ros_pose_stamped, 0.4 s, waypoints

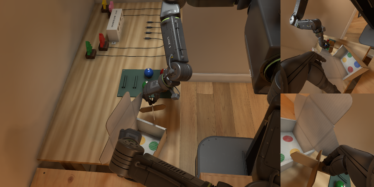R 458 29 135, 7 -1 -100, 100 1 7, 0, tips 12 33 105, 21 42 106, 5 46 105, -8 36 47, -18 35 42. L 491 301 259, 33 -6 -94, 16 99 0, 61, tips 13 11 103, 13 -89 104, 5 -37 63, -9 -34 56, -18 -33 50. Base. Camera 344 646 983, 15 -61 -78, -99 -12 -10
right_pose: {position: {x: 0.4575, y: 0.0286, z: 0.1350}, orientation: {x: 0.704, y: 0.710, z: 0.021, w: 0.028}}
right_gripper: {position: 0.0000}
right_thumb: {thumb_x: 0.0117, thumb_y: 0.0327, thumb_z: 0.1046}
right_index: {index_x: 0.0207, index_y: 0.0420, index_z: 0.1056}
right_middle: {middle_x: 0.0054, middle_y: 0.0455, middle_z: 0.1050}
right_ring: {ring_x: -0.0081, ring_y: 0.0358, ring_z: 0.0469}
right_little: {little_x: -0.0182, little_y: 0.0350, little_z: 0.0424}
left_pose: {position: {x: 0.4910, y: 0.3011, z: 0.2586}, orientation: {x: 0.080, y: 0.982, z: -0.016, w: 0.171}}
left_gripper: {position: 0.0609}
left_thumb: {thumb_x: 0.0127, thumb_y: 0.0106, thumb_z: 0.1032}
left_index: {index_x: 0.0130, index_y: -0.0889, index_z: 0.1039}
left_middle: {middle_x: 0.0054, middle_y: -0.0368, middle_z: 0.0626}
left_ring: {ring_x: -0.0085, ring_y: -0.0335, ring_z: 0.0558}
left_little: {little_x: -0.0176, little_y: -0.0328, little_z: 0.0505}
base: {forward: 0.0000, left: 0.0000, turn_left: 0.000}

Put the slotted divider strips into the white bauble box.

right_pose: {position: {x: 0.4595, y: 0.0400, z: 0.1317}, orientation: {x: 0.703, y: 0.710, z: 0.023, w: 0.027}}
right_thumb: {thumb_x: 0.0166, thumb_y: 0.0447, thumb_z: 0.1006}
right_index: {index_x: 0.0190, index_y: 0.0370, index_z: 0.1038}
right_middle: {middle_x: 0.0052, middle_y: 0.0394, middle_z: 0.1019}
right_ring: {ring_x: -0.0082, ring_y: 0.0360, ring_z: 0.0467}
right_little: {little_x: -0.0179, little_y: 0.0350, little_z: 0.0424}
left_pose: {position: {x: 0.4912, y: 0.3003, z: 0.2588}, orientation: {x: 0.080, y: 0.982, z: -0.015, w: 0.171}}
left_gripper: {position: 0.0604}
left_thumb: {thumb_x: 0.0127, thumb_y: 0.0103, thumb_z: 0.1033}
left_index: {index_x: 0.0131, index_y: -0.0891, index_z: 0.1041}
left_middle: {middle_x: 0.0054, middle_y: -0.0368, middle_z: 0.0624}
left_ring: {ring_x: -0.0082, ring_y: -0.0334, ring_z: 0.0563}
left_little: {little_x: -0.0173, little_y: -0.0328, little_z: 0.0504}
base: {forward: 0.0002, left: 0.0001, turn_left: 0.000}
